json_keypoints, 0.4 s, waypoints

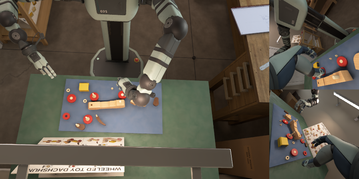R 419 -288 187, 26 22 -94, 72 60 35, 62, tips 13 2 104, 20 77 105, 5 76 105, -9 34 55. L 491 65 169, 1 -27 -96, 91 40 -10, 50, tips 13 -8 104, 20 -71 105, 5 -70 105, -8 -34 56. Base. Camera 798 71 1065, -32 6 -95, -1 100 6
{"right": {"points": [387.5, -315.2, 299.4, 389.5, -313.0, 172.6, 448.5, -263.5, 201.0], "thumb": [12.6, 1.8, 104.3], "index": [20.0, 76.7, 105.1], "middle": [5.3, 76.3, 105.3], "ring": [-8.6, 33.9, 55.3]}, "left": {"points": [489.4, 97.6, 284.6, 522.7, 79.3, 165.6, 459.1, 51.5, 172.5], "thumb": [12.7, -8.0, 104.5], "index": [19.6, -70.6, 105.4], "middle": [5.3, -70.2, 105.3], "ring": [-8.4, -33.8, 55.9]}, "base": [0.0, 0.0, 0.000]}

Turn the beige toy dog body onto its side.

{"right": {"points": [388.0, -315.8, 299.6, 390.2, -314.0, 172.8, 449.3, -264.4, 201.1], "thumb": [12.6, 2.2, 104.3], "index": [20.0, 76.8, 105.1], "middle": [5.2, 75.8, 105.4], "ring": [-8.6, 34.2, 55.4]}, "left": {"points": [506.0, 72.7, 247.3, 537.1, 42.2, 130.1, 467.1, 38.6, 133.5], "thumb": [12.9, -7.7, 104.5], "index": [19.5, -70.8, 105.4], "middle": [5.3, -70.3, 105.3], "ring": [-8.4, -33.8, 56.0]}, "base": [-0.1, 0.1, 0.000]}
